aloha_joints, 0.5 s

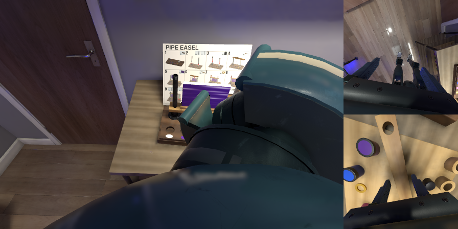R joints 122 146 -101 62 -117 85 39, -125 -712 50, 0 1 -100, 87 -50 0, 55. L joints 105 49 -85 118 -74 100 -110, 376 180 337, 0 0 -100, 0 -100 0, 110. Torso joints 496. Base. Head -56 48. Camera 73 -65 582, 37 -55 -74, -83 -56 0
[1.834, 0.862, -1.487, 2.059, -1.283, 1.737, -1.911, 1.00, 2.135, 2.555, -1.761, 1.080, -2.040, 1.484, 0.682, 0.50, 0.496, 0.000, 0.000, 0.000, -0.976, 0.840]

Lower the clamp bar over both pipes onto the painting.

[1.834, 0.862, -1.487, 2.059, -1.283, 1.737, -1.911, 1.00, 2.172, 2.550, -1.809, 1.029, -2.051, 1.429, 0.665, 0.50, 0.496, 0.000, 0.000, 0.000, -0.975, 0.840]
